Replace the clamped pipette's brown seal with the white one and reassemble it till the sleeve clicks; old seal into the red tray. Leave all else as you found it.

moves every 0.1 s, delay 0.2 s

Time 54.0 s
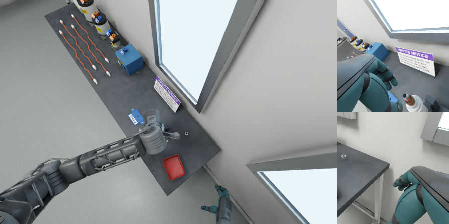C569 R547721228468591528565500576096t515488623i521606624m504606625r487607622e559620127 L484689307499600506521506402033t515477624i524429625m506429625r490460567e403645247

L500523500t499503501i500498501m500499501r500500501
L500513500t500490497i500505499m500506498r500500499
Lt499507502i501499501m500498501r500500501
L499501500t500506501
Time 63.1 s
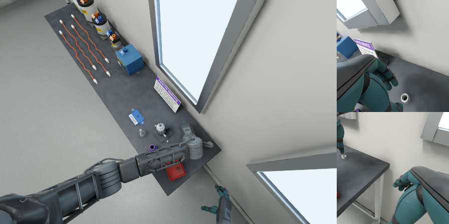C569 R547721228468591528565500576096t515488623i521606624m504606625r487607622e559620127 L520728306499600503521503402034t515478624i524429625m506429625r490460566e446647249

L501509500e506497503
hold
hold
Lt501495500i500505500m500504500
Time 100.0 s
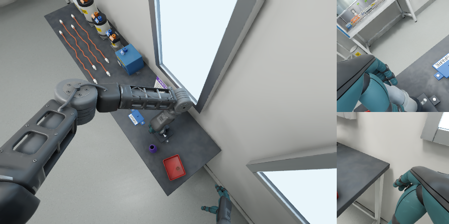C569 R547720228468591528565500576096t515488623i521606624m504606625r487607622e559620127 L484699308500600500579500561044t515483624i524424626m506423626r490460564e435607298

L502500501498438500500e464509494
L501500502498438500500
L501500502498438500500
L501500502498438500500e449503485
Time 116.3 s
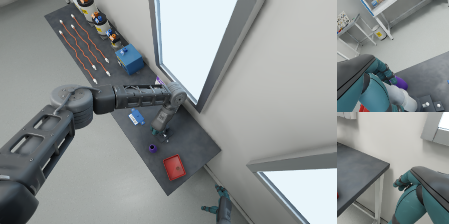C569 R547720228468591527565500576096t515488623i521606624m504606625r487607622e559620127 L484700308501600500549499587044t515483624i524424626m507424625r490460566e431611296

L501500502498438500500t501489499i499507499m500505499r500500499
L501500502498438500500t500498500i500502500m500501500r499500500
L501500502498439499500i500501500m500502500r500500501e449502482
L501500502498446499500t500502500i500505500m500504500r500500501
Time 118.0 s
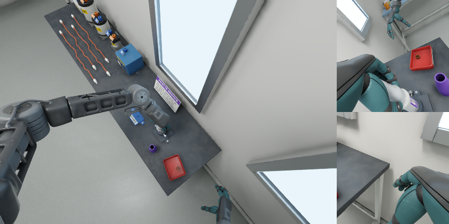C569 R547720228468591527565500576096t515488623i521606624m504606625r487607622e559620127 L485700308500600500421500561025t515475624i525435625m506435625r490460562e397614286

L499502502501553501500i497520493r500499497
L499502502500531501500
L500502502500511501500
Lt501470489r500499498
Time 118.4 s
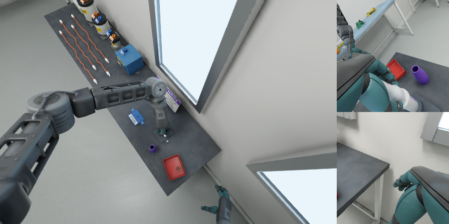C569 R547721228468591528565500576096t515488623i521606624m504606625r487607622e559620127 L485700308501600500484500599025t516475624i524435626m505436625r490459558e415614292

hold
L500502502501507500500
L500502502502530500500
L500503502502550501500e538493508
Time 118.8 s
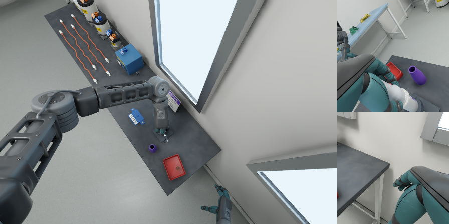C569 R547721228468591528565500576096t515488623i521606624m504606625r487607622e559620127 L485700308500600499492501600025t515475624i524435626m505436625r490458556e419614293

L500503502502559501500
L499503502501554501500
L499502503501532501500t498469489m501513494r500499499
L499502503501512501500
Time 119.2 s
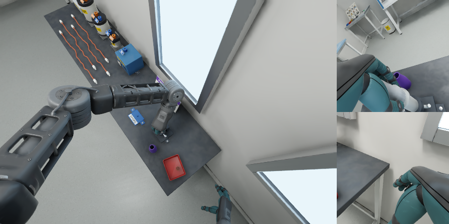C569 R547720228468591528565500576096t515488623i521606624m504606625r487607622e559620127 L485699308501600500555500583024t519475624i524435626m505438625r490458556e429611296

L499502503t494470489
hold
L499502503501508501500t492470489
L499502503501530501500e511492503
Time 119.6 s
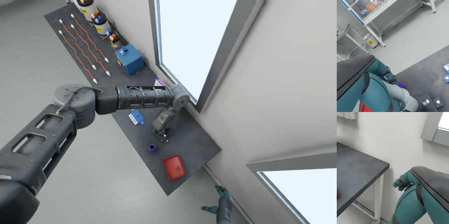C569 R547720228468591527565500576096t515488623i521606624m504606625r487607622e559620127 L485699308501600499569500572024t521475624i524435626m505438625r490457555e433610296

L499502503502544501500
L499502503502531501500t491469489m501511495
Lt487469488i497521492
Lm502508496
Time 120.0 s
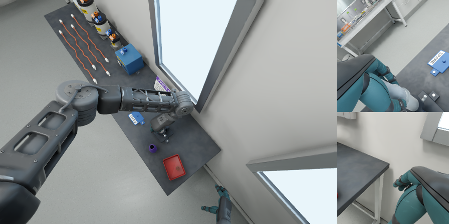C569 R547720228468591527565500576096t515488623i521606624m504606625r487607622e559620127 L485700308501600499592499539024t523476624i523435626m504440624r490457555e435608297

hold
Lt496479494i499515496m501505498
L499502506503502502500t508499501i500503500m499501500
Lt513510503i500497500m499497500
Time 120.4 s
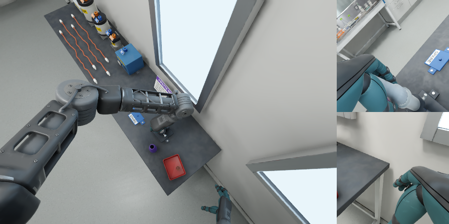C569 R547720228468591527565500576096t515488623i521606624m504606625r487607622e559620127 L484700307502600497593500536015t504468621i523435626m506441624r490457555e435607297

L500502506t512511502i500495500m499495500
Lt511510501i500492499m500490500r500501501
Lt506508500i500491499m501486500r500501505
Lt502504501i501494500m502487501r500502508
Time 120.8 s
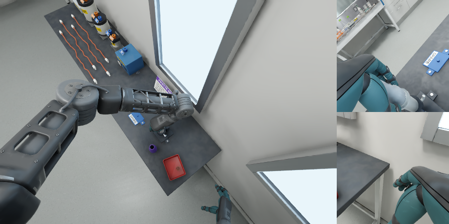C569 R547720228468591528565500576096t515488623i521606624m504606625r487607622e559620127 L484700308501600499594500535031t513479624i523431626m504436624r490457555e436607297

Lt500500501m501494501r500502507
L501494500500494500500t499503500i501495500m501495500r500501505
L502476500500477500500t499503500m500497500
L501457500500460501500r500500502
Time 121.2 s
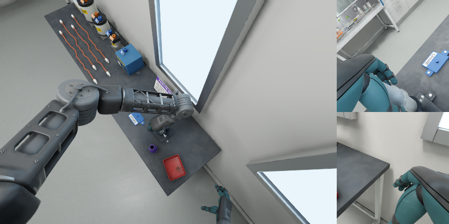C569 R547720228468591528565500576096t515488623i521606624m504606625r487607622e559620127 L484700309500600500594500535046t516484624i524424626m506423625r490459563e436607297

L500449500499453501500m500499500e471487506
L499452497499452500500e466487504
L498463492499451500500e460493499
L495475488499450500500e454499493
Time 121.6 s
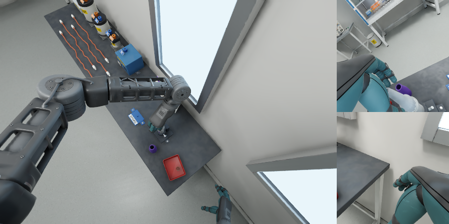C569 R547720228468591528565500576096t515488623i521606624m504606625r487607622e559620127 L485680308500600501552499585053t515487624i524420625m506420625r490460566e424603299

L493489483499449499500e449504487
L491498480499448499500e445503482
L491503478498448499500e443501477
L492504479498448499500
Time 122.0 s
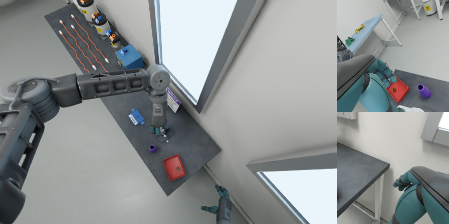C569 R547721228468591528565500576096t515488623i521606624m504606625r487607622e559620127 L483674302500600501489499599053t515487624i524420625m506420625r490460566e408603297

L492506482499447499500
L493509484499448499500
L495511486499452499500
L496512488499456499500
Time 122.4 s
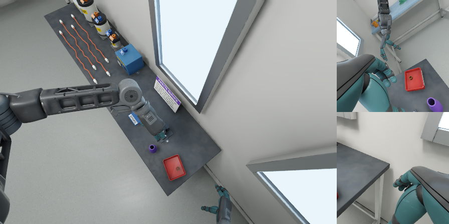C569 R547720228468591527565500576096t515488623i521606624m504606625r487607622e560620127 L479676294499600500423499563053t515487624i524420625m506420625r490460566e385602286

L497513491500459499500e479507473
L498514493500462499500e484517470
L499514494499463499500
L498515495499463499500
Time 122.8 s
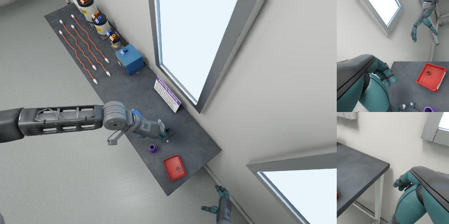C569 R547721228468591527565500576096t515488623i521606624m504606625r487607622e559620127 L477682289499600500400499498053t515487624i524420625m506420625r490460566e371605271

L498516497500462499500
L498518497500459500500
L499521496499454500500
L498524496499450500500
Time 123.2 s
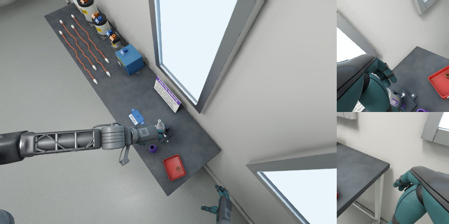C569 R547721228468591527565500576096t515488623i521606624m504606625r487607622e559620127 L476688287500600500413500452053t515487624i524420625m506420625r490460566e370612263

L497527496500449500500e527546462
L498531497500453500500e533542465
L499537499500460500500e536536470
L500538499499470501500
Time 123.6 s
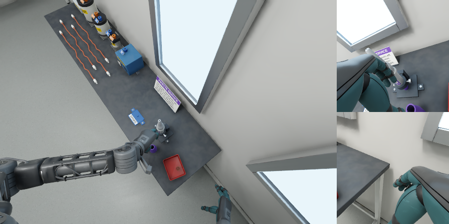C569 R547720228468591527565500576096t515488623i521606624m504606625r487607622e559620127 L476698285501600500465500406053t515487624i524420625m506420625r490460566e377629247

L500524499500485501500
hold
hold
L500500500
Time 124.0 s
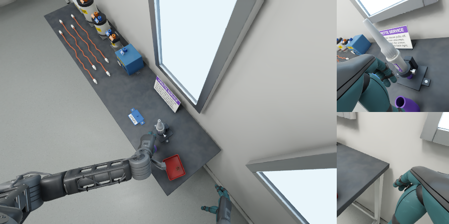C569 R547721228468591527565500576096t515488623i521606624m504606625r487607622e559620127 L475710285500600500499500400053t515487624i524420625m506420625r490460566e389641238

L500505500t500498500i500501500
L498517501t500493500i499503500m500502500r500500499
L496527501500499500500t500499500i500501500m501500500r500501500
L497529500t500494500i500503500m500503500r500500499
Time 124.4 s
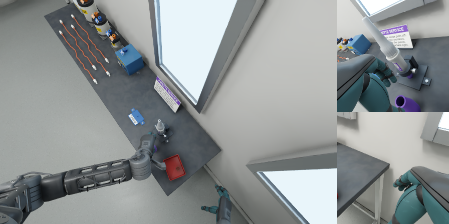C569 R547721228468591528565500576096t515488623i521606624m504606625r487607622e559620127 L475712285500600500499500400051t515486624i524420625m506420625r490460566e389641238

L498526500500500500500t500499500i500501500m500501500r500500501
L499522500t500494500i500503500m500503500r500500499
L500517500t500502500i500500501m500501500r500500501
L500509500i500499500
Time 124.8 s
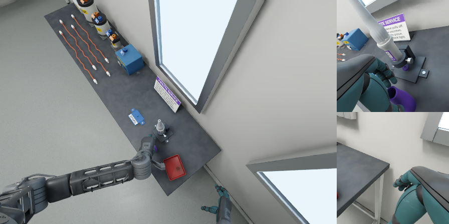C569 R547721228468591528565500576096t515488623i521606624m504606625r487607622e559620127 L474724285500600500500500400043t515481624i524423625m506422625r490460566e392643236

Li500499500
hold
Lt500495500i500505500m500505500
hold
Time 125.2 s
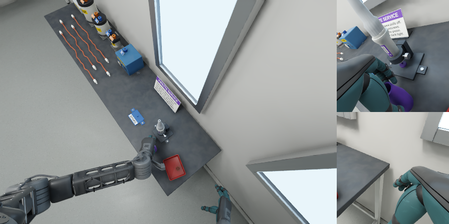C569 R547721228468591528565500576096t515488623i521606624m504606625r487607622e559620127 L474727285500600500499500400046t515483624i524422626m506423625r490460566e393643236

Li500506500
Lt500496500i500505500m500504500
Lt500496500i500506500m500504500
Li500506500m500504500
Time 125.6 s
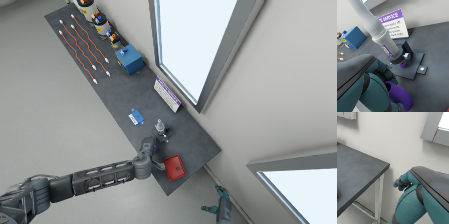C569 R547721228468591528565500576096t515488623i521606624m504606625r487607622e559620127 L474727285500600500499500400035t515479624i524429626m506428625r490460566e393643236

Lt500499500i500502500m500500501
Lt500493499i499503499m500502500r500500499
Lt501487497i499505498m500504498r500500497
Lt501484496i499507498m500506497
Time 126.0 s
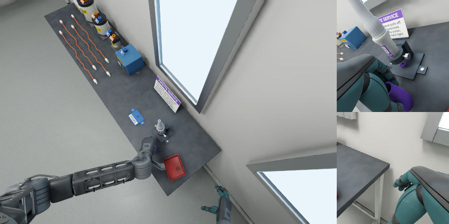C569 R547721228468591528565500576096t515488623i521606624m504606625r487607622e559620127 L474726285500600500499500400032t515478625i524431626m506431626r490460566e393643236

Li499508498r500500497
Li499509498m500507498r500500497
Lr500500497
Lr500500497
hold
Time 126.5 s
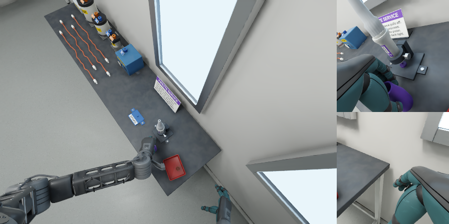C569 R547721228468591528565500576096t515488623i521606624m504606625r487607622e559620127 L474727285500600500499500400030t515476624i524431625m506431625r490460561e393643236

L500493500r500499497
L500473500e490494505
L499455500e485491507
L499446501t502485497r500499499e485490506
